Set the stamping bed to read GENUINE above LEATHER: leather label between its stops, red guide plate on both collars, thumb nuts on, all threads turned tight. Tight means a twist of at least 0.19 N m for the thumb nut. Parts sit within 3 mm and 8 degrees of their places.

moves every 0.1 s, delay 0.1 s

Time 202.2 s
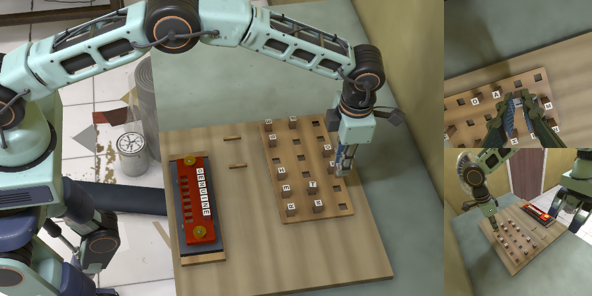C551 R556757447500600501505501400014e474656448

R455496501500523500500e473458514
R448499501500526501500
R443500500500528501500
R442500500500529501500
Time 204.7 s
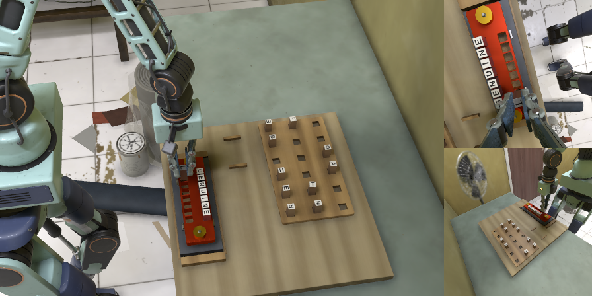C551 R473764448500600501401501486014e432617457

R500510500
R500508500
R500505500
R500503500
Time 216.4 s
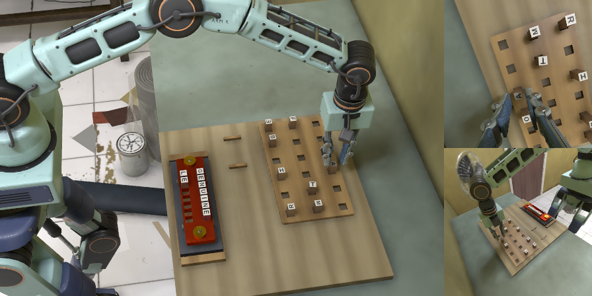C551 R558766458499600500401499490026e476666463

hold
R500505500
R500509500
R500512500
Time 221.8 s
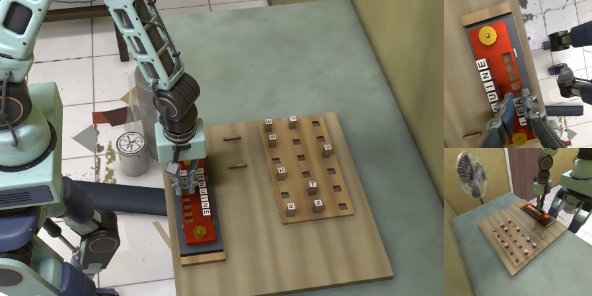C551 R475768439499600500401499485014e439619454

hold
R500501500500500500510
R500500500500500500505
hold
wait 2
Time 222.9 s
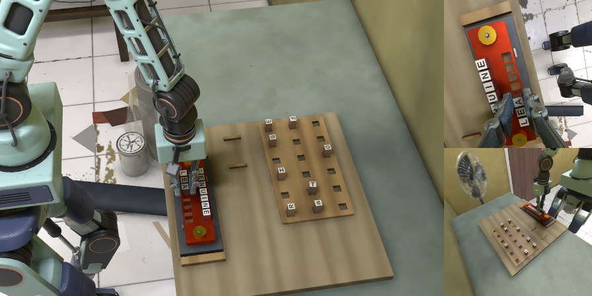C551 R475767439500600500401500486019e437619454

R503482500500498500507
R512486501500493500500
R523493502500487500500
R537498503500480500500
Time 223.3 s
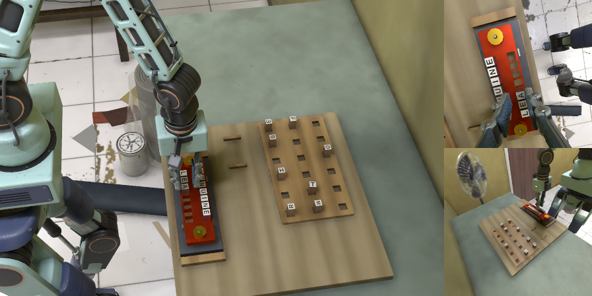C551 R477761439500600500402500481026e433617454

R547500503500474500500
R552500503500471500500
R555500504500469500500
R555500504500469499500
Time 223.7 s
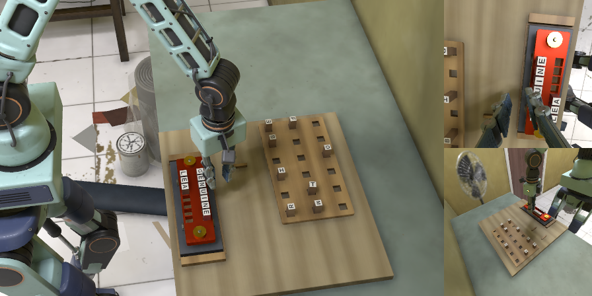C551 R499761441499600501419499441026e447625454

R554501504500470499500
R556501504500469499500
R555501504500469499500
R553504504500470499500
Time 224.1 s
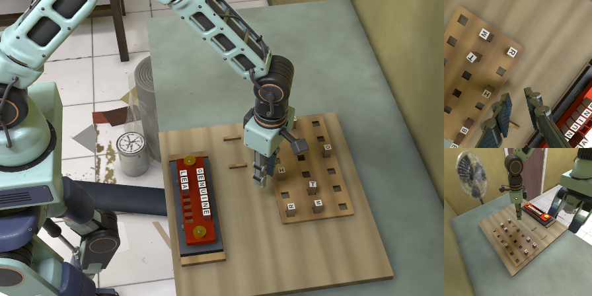C551 R524761443498600500455499411026e460636451

R550507504500472499500e527533496
R540510503500478499500
R527510502500486498500
R515506501500492498500
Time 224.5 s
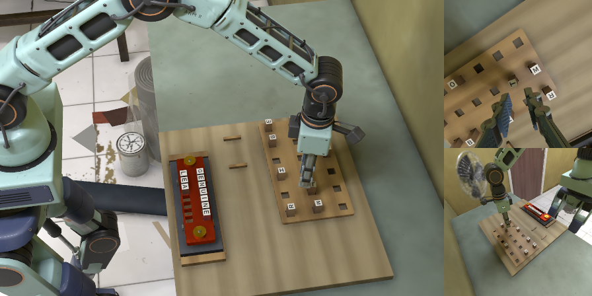C551 R543765444498600500491500400026e470649449

R506503500
hold
R500500500
hold
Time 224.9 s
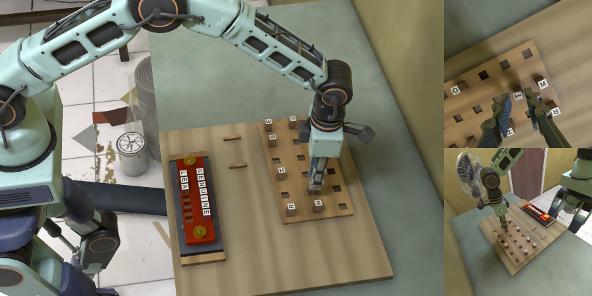C551 R546766444499600500496500400026e471651449

hold
R500505500
R500510500
R501513500
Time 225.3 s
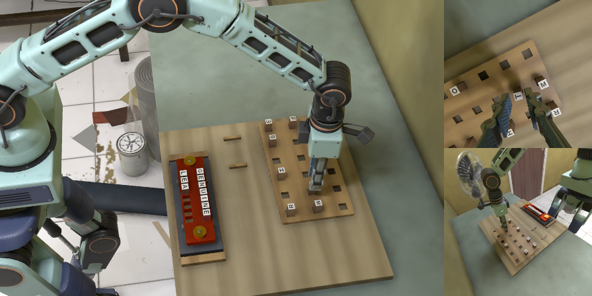C551 R546768444499600500496500400026e471651449

R501512500
R500510500
R500506500
hold
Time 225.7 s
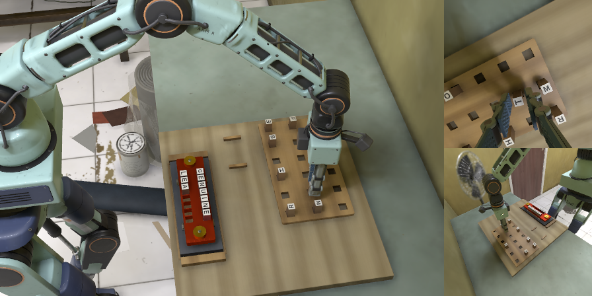C551 R546773444499600500496500400026e473654449

hold
R500500501500499500474
hold
R500500500
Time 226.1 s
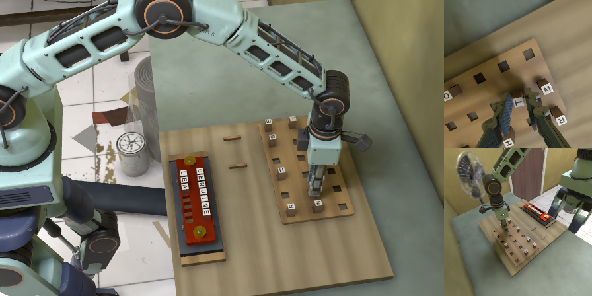C551 R546773444499600500497500400015e473654449

hold
hold
hold
hold
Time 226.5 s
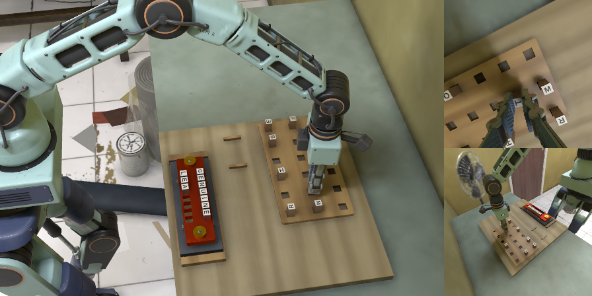C551 R546773444499600500497500400014e473654449

hold
R500497500
R500492500
R500482500
R500473500
R497469500500501500500
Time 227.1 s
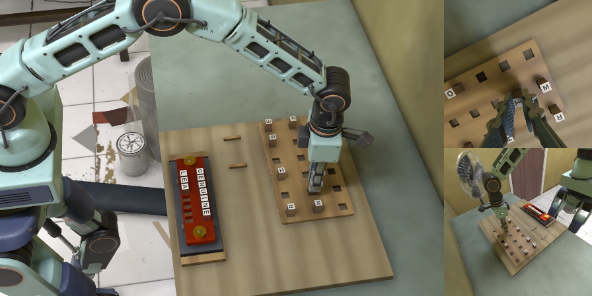C551 R546769444500600500497500400014e472652449

R494471499500504500500
R483480497500510500500
R471488496500517501500
R458495494500523501500
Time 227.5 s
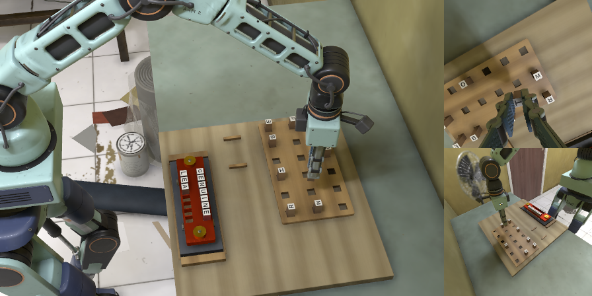C551 R542757444500600500489500401014e466643449

R450498494500528500500
R446500493500531500500
R444500492500532501500
R444500492500531501500
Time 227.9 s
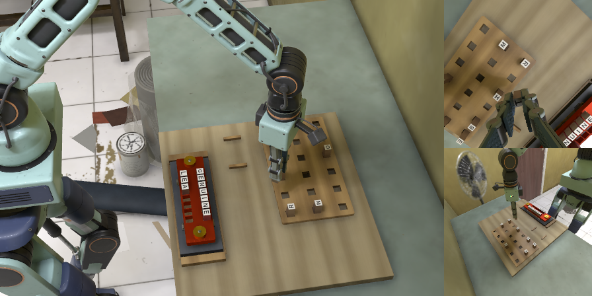C551 R518756441501600500445500417014e450627452

R444500492500531501500
R445500492500531501500
R445501492500531501500
R449501493501529501500
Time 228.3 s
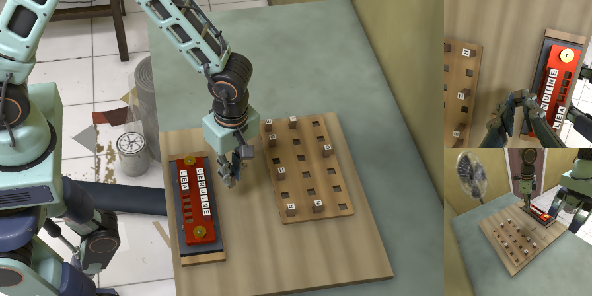C551 R494756437501600500412500452014e436618453

R456503494500525501500
R468504496500519501500
R481504498500511501500
R492503498
